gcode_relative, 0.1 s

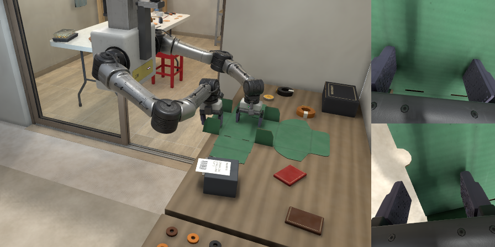R 467 -50 22, 15 0 -99, 99 0 15, 70. L 622 40 15, 0 0 -100, -100 0 0, 94. Base. Camera 802 -1311 739, -30 82 -49, 93 36 3

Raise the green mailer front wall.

T1 G91 G1 X3.7 Y0.0 Z-3.1
T2 G91 G1 X0.0 Y0.0 Z0.0 A0.0 B0.0 C0.0 S94.0
